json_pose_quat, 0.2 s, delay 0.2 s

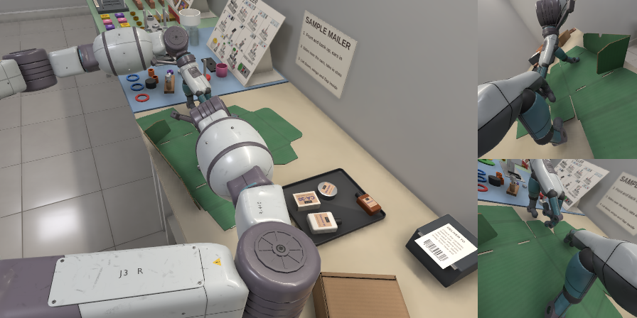R 805 10 -2, -1 10 -100, 91 42 3, 119, tips 21 -45 130, 30 160 130, 5 160 131. L 865 161 20, 0 -19 -98, 4 98 -19, 25, tips 24 -27 132, 25 -91 135, 8 -54 93. Base. Camera 285 -591 690, 53 51 -68, 73 -68 6
{"right": {"position": [0.805, 0.010, -0.002], "rotation": [0.033, -0.536, -0.842, -0.037], "gripper": 0.119, "thumb": [0.021, -0.045, 0.130], "index": [0.030, 0.160, 0.130], "middle": [0.005, 0.160, 0.131]}, "left": {"position": [0.865, 0.161, 0.020], "rotation": [0.003, 0.020, 0.995, -0.096], "gripper": 0.025, "thumb": [0.024, -0.027, 0.132], "index": [0.025, -0.091, 0.135], "middle": [0.008, -0.054, 0.093]}, "base": [0.000, 0.000, 0.000]}

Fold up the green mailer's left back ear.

{"right": {"position": [0.807, -0.006, -0.007], "rotation": [-0.008, -0.597, -0.798, -0.078], "thumb": [0.021, -0.036, 0.136], "index": [0.030, 0.159, 0.131], "middle": [0.005, 0.158, 0.133]}, "left": {"position": [0.867, 0.157, 0.008], "rotation": [0.002, 0.020, 0.995, -0.097], "gripper": 0.026, "thumb": [0.024, -0.027, 0.133], "index": [0.024, -0.090, 0.135]}}
